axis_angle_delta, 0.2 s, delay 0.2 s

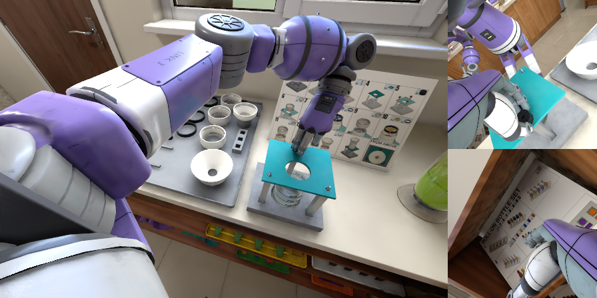R 264 -315 94, 98 21 0, 21 -98 0, 96, tips 15 -12 123, 21 106 124, 4 106 125, -13 107 122. L 519 183 165, 0 -1 -100, 96 29 0, 19, tips 15 -30 124, 24 -64 125, 6 -64 125, -10 -43 55. Base. Head 50 46. Camera 149 61 496, 45 53 -72, 76 -65 0

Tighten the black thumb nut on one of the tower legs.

right position: 0.0 0.0 0.0; thumb: 0.0 0.0 0.0; index: 0.0 0.0 0.0; middle: 0.0 0.0 0.0; ring: 0.0 0.0 0.0
left position: -0.1 0.0 -0.1; rotation: 0.01 0.00 1.00 23.5; gripper: 2.3; thumb: 0.0 0.1 0.0; index: 0.0 -0.3 0.0; middle: 0.0 -0.3 0.0; ring: 0.0 0.0 0.0
